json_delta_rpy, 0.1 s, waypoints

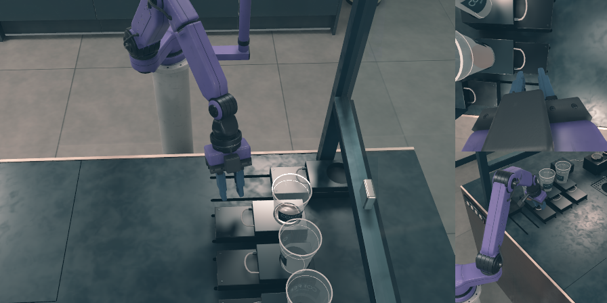R 540 160 1000, 35 8 -93, 23 -97 0, 30. Camera 1213 103 1942, -64 4 -76, 5 100 1

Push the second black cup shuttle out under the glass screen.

{"arm": {"position": {"x": 25.6, "y": -70.5, "z": -17.8}, "rotation": {"roll": -0.2, "pitch": 0.3, "yaw": 0.0}, "grip": 0.17}}
